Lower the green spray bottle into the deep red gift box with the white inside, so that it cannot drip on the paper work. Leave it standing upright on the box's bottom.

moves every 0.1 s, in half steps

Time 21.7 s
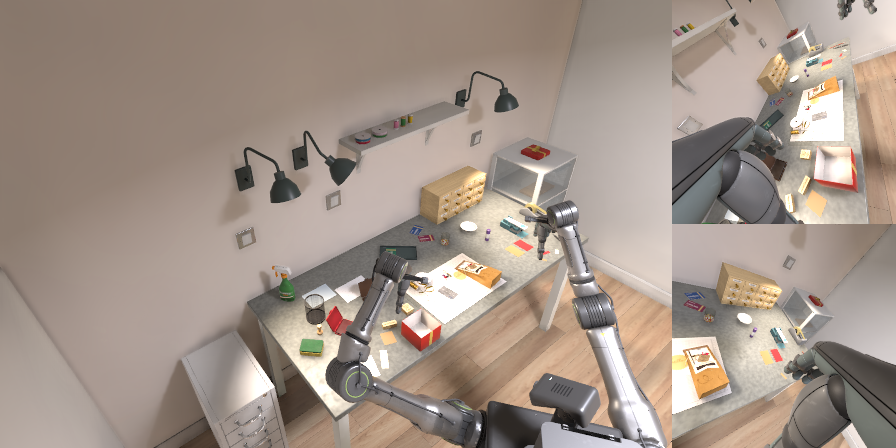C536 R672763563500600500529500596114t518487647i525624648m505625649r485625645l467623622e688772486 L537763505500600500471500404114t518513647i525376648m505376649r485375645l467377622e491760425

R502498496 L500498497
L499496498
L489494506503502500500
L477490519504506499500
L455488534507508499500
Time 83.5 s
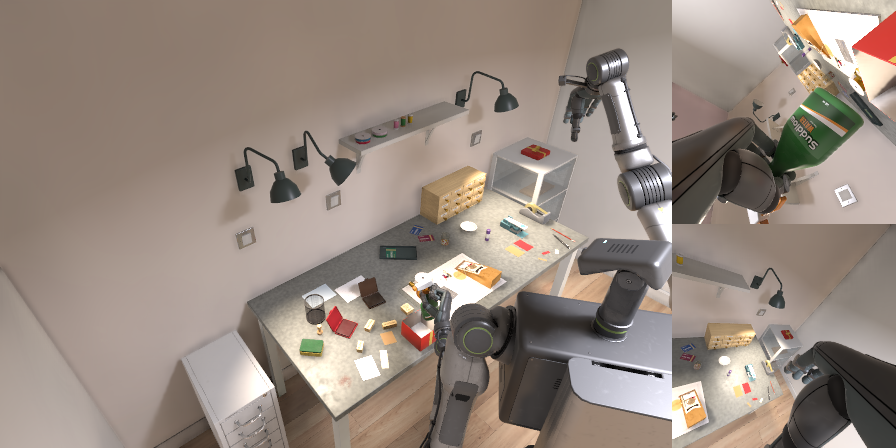C536 R672647563500600500529500596114t518487647i525624648m505625649r485625645l467623622e688656486 L556780525436487575424514437000t516442643i526437647m504442646r488449566l474450560e550814390

L501510494t504475487i496524487m502512493
hold
Lm501511494
L502498499497502500500t501475486i494526486m499506497
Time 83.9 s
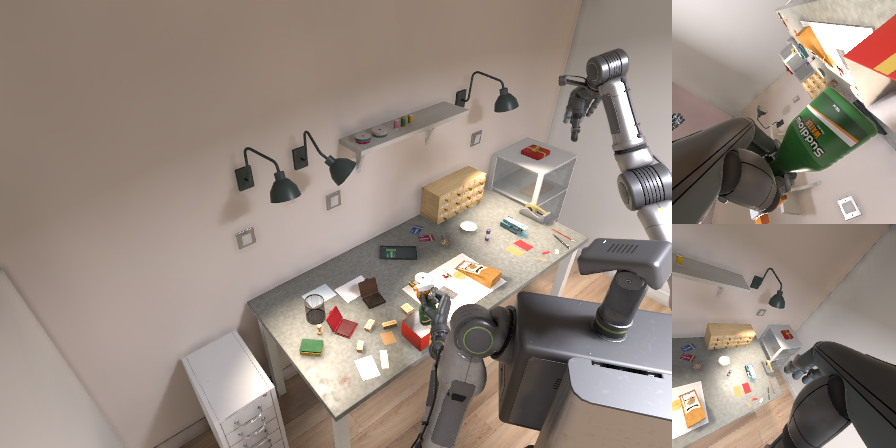C536 R672647563500600500529500596114t518487647i525624648m505625649r485625645l467623622e688656486 L556781525440487579420514442000t519442643i528437647m507441647r488449566l474450560e544812389

L502496499m499508496
Lt503476487m501512493
Lm500511494
Lm499509496
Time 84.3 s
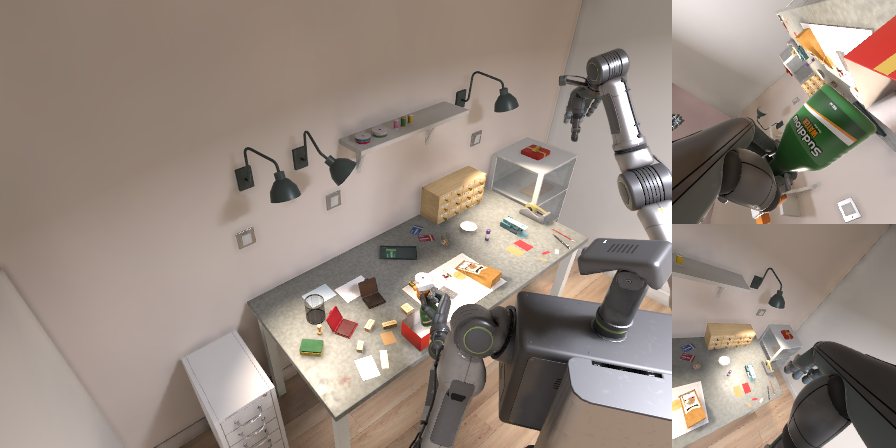C536 R672647563500600500529500596114t518487647i525624648m505625649r485625645l467623622e688656486 L556781525441488580420513442000t520442643i529437648m510441647r488449566l474450560e543812389

Lt499474486i493527485m497505498
Lm498507496
Lm498510495
L499498498t501476487
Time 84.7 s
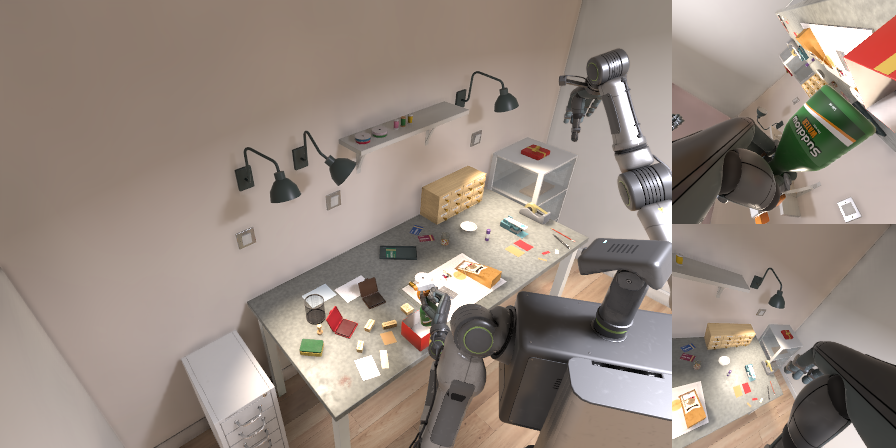C536 R672647563500600500529500596114t518487647i525624648m505625649r485625645l467623622e688656486 L556781525441488580420513442000t518441643i528438648m507440647r488449566l474450560e543812389

L497498500m499511495
Lm500512494
hold
Lm499511494
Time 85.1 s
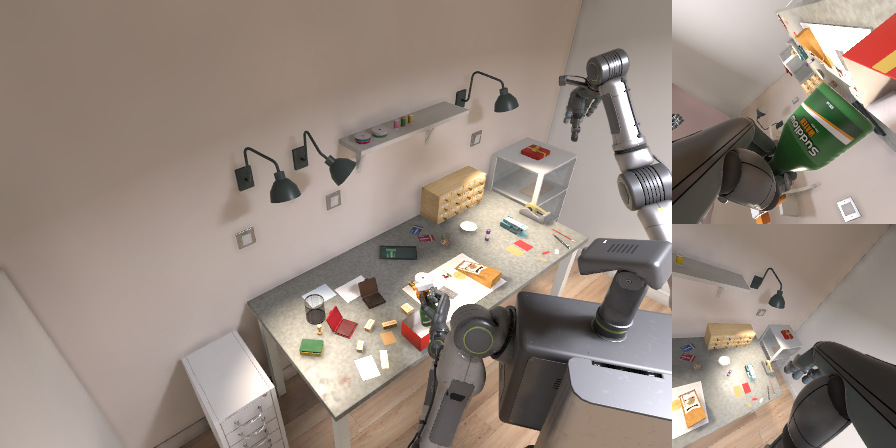C536 R672647563500600500529500596114t518487647i525624648m505625649r485625645l467623622e688656486 L556781525441488580420513442000t519441643i528438648m509440647r488449566l474450560e542812389

Lt500475486m498509496
hold
L497496503m499511494
L489496512t501475487
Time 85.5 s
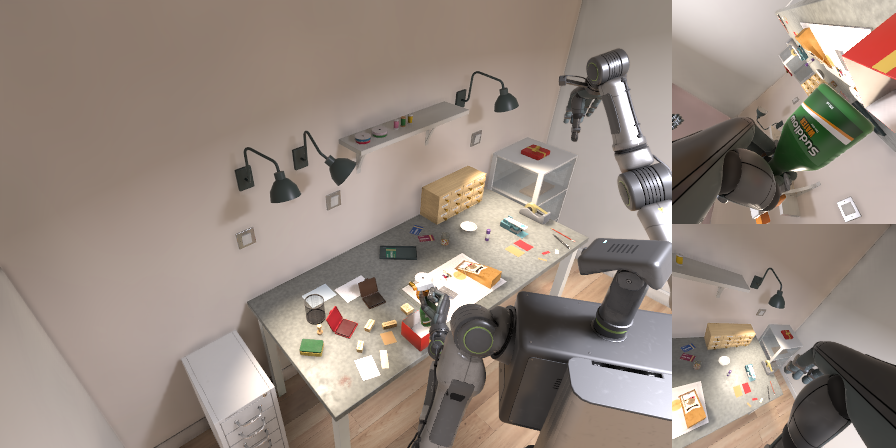C536 R672647563500600500529500596114t518487647i525624648m505625649r485625645l467623622e688656486 L556781525441488579420513442000t518441643i528438648m507440648r488449566l474450560e542812389

L478502523
L468508534
L466524535
L474542529
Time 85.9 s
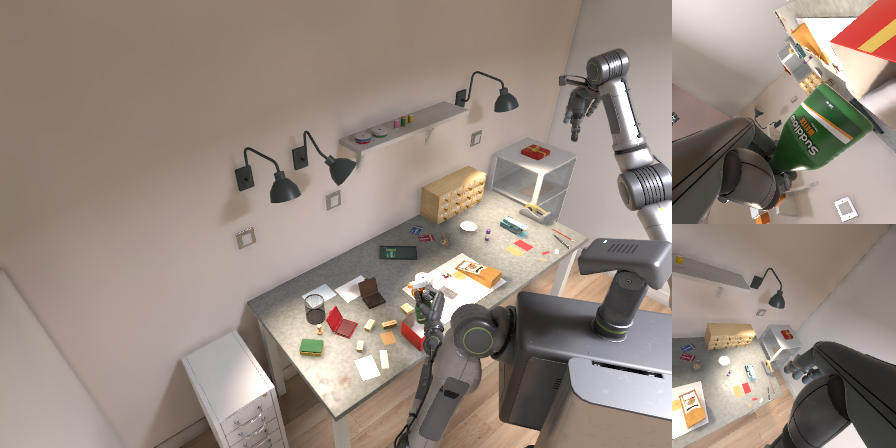C536 R672647563500600500529500596114t518487647i525624648m505625649r485625645l467623622e688656486 L552783530441488580420513442000t518441644i528438648m507440647r488449566l474450560e532810395

L485558517
L494564505
L497564500
L500560497
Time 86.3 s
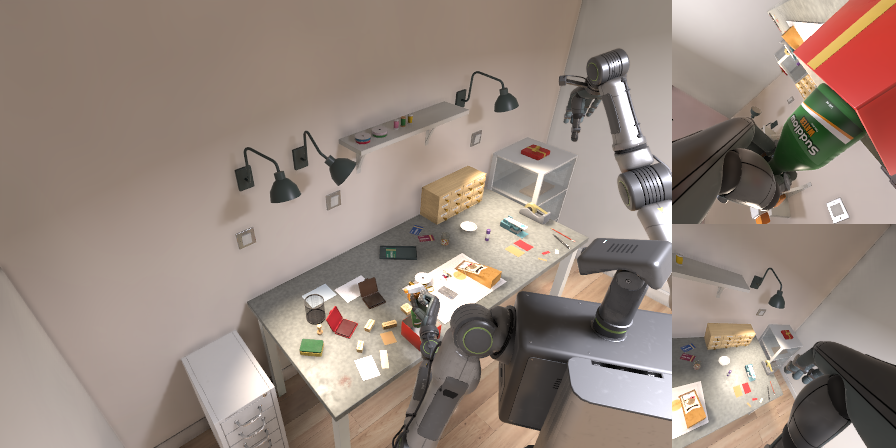C536 R672647563500600500529500596114t518487647i525624648m505625649r485625645l467623622e688656486 L550791532441487579420514442000t518441644i528438648m507440647r488449566l474450560e533810394

L500556497
L500552497
L500546497
L500538497
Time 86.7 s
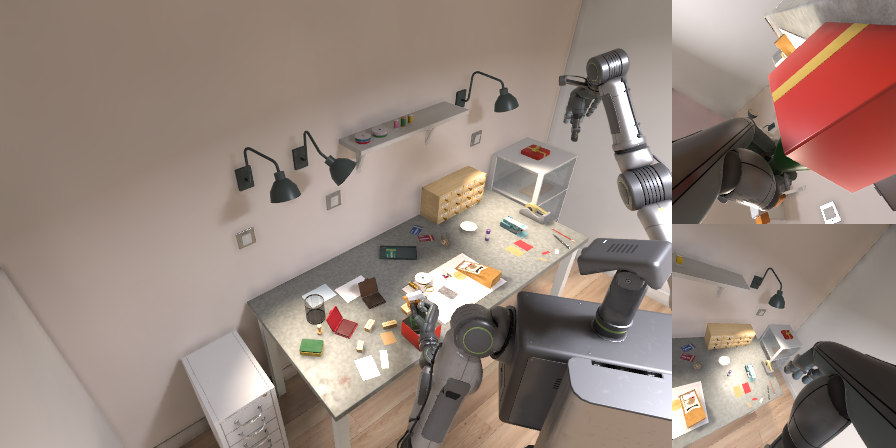C536 R672647563500600500529500596114t518487647i525624648m505625649r485625645l467623622e688656486 L550802532441487579420514442000t518441644i528438648m507440647r488449566l474450560e536811393

L500530497t500476487
L500522497
L503514495
L507508489
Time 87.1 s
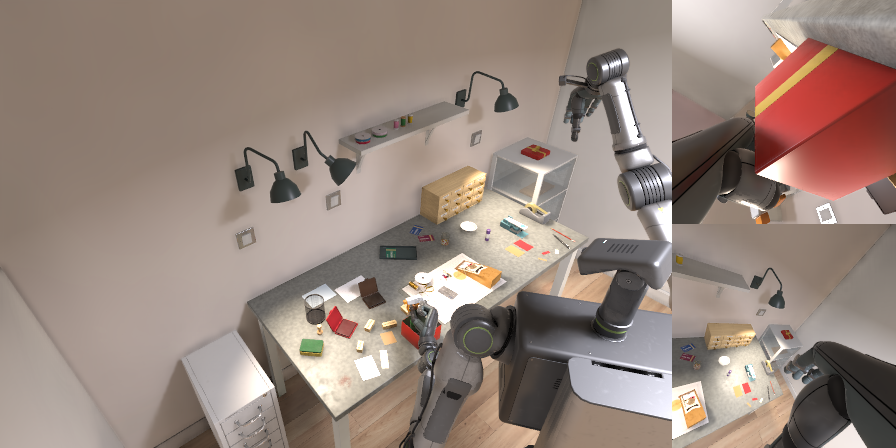C536 R672647563500600500529500596114t518487647i525624648m505625649r485625645l467623622e688656486 L549806532441487579420513442000t518441644i528438648m507440647r488449566l474450560e538811392

L512502483
L518500478
L520502474
L521502472
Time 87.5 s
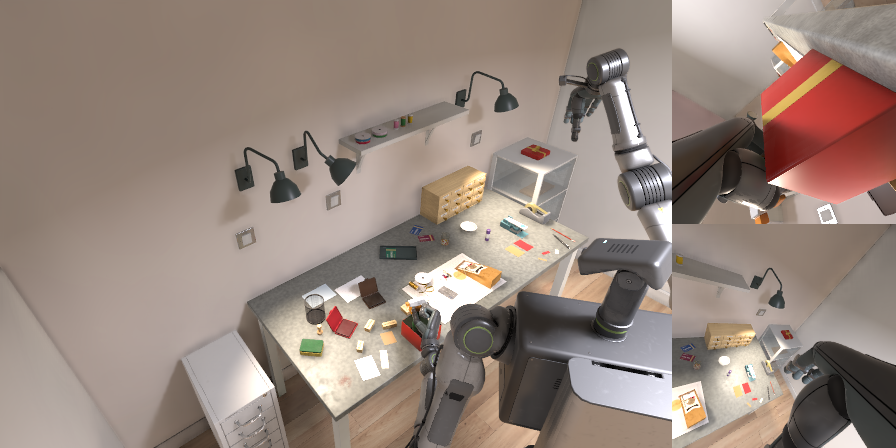C536 R672647563500600500529500596114t518487647i525624648m505625649r485625645l467623622e688656486 L552806530441487579420513442000t518441644i528438648m507440647r488449566l474450560e542812389

L517502476
hold
hold
L503502495
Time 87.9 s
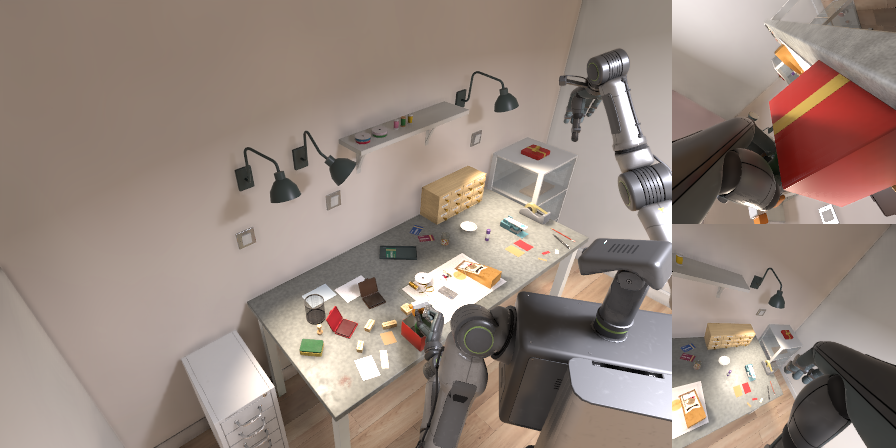C536 R672647563500600500529500596114t518487647i525624648m505625649r485625645l467623622e688656486 L554806527441487579420513442000t518441644i528438648m507440647r488449566l474450560e545811386

hold
Lm499512494
L502502496500500500500t500482491i495520490m499509496
L502506496t500494497i498507497m500503498
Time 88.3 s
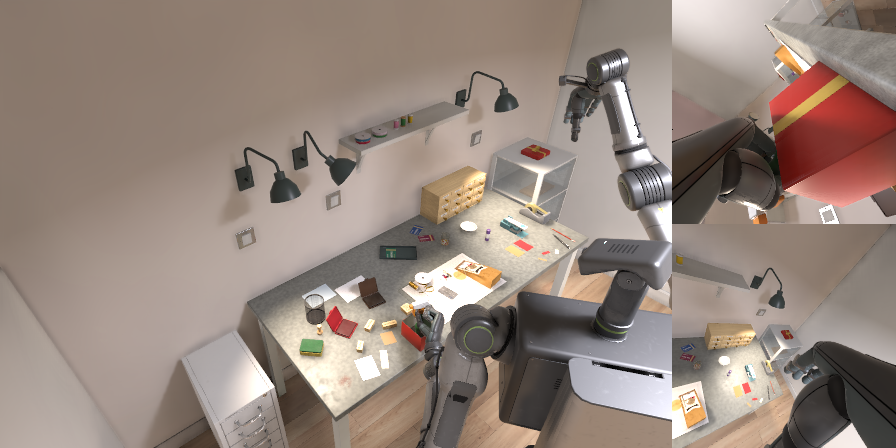C536 R672647563500600500529500596114t518487647i525624648m505625649r485625645l467623622e688656486 L554807527441487579420513442000t518441644i528438648m506440648r488449566l474450560e545811386

L503508495t500501500i500499500m501500500
L507508492m501499500
L508506491t499502500i499500499m500499500
L512504490i499501499m500498500
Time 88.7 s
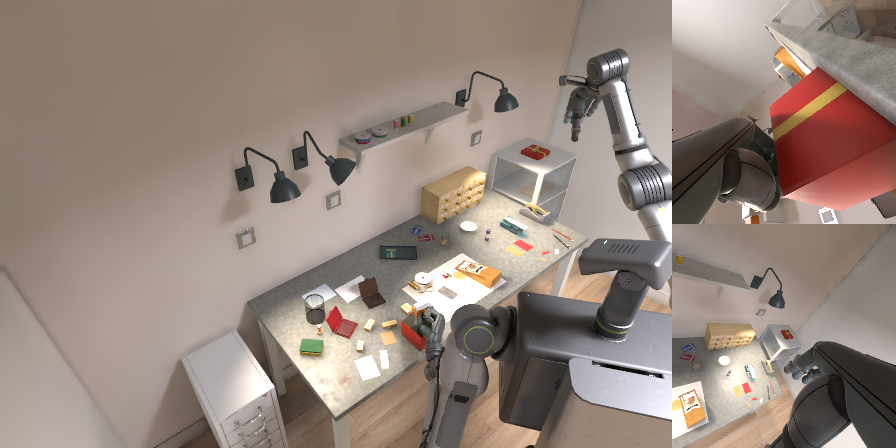C536 R672647563500600500529500596114t518487647i525624648m505625649r485625645l467623622e688656486 L555808527441487579420514442000t519441643i529434648m507439648r488449567l474450560e547812386

L514502489t499505501i499499499m500496500
L518502488t499514503i500494500m500488501r500502503l501502502
L518500488t499525504i500488500m500482501r501504505l500501504
L520500489t499527505i501487501m500481502r500502509l501502507
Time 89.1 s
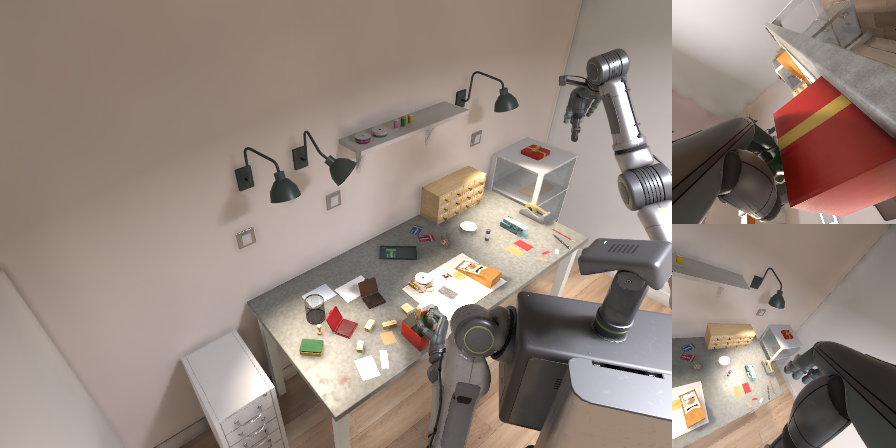C536 R672647563500600500529500596114t518487647i525624648m505625649r485625645l467623622e688656486 L557808525440488579420514442015t518458646i529425648m507425648r488452570l474452563e551812384

L518500491t500515502i500492501m500491501r500501507
L517500492t500505501i500498501m500498501r500501507
L512498493i499502500m501502500r500500506l500500502
L509498495l500500502
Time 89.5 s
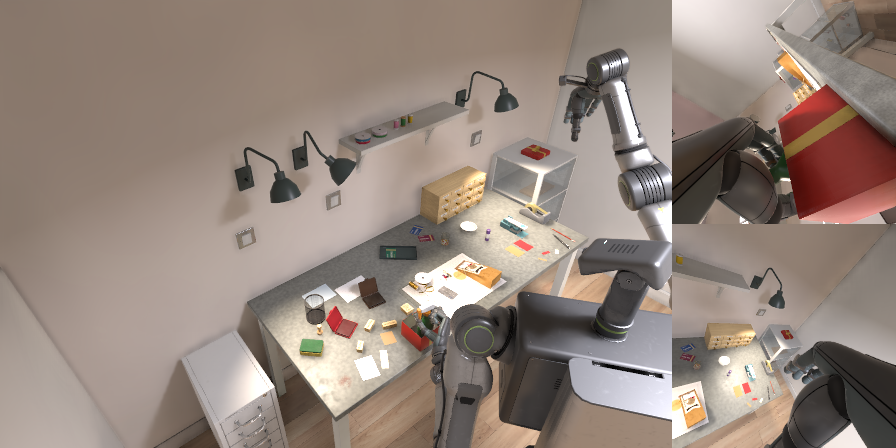C536 R672647563500600500529500596114t518487647i525624648m505625649r485625645l467623622e688656486 L560809524441488579420513442030t518468648i529421649m507420649r488453578l474453568e555812382

Lr500499501l500500502
Lr500500499
Ll501501501
Lr500500499
hold
Lt500504500i500495500m500496500l500500501
L502498496t500508500i500492500m500492500
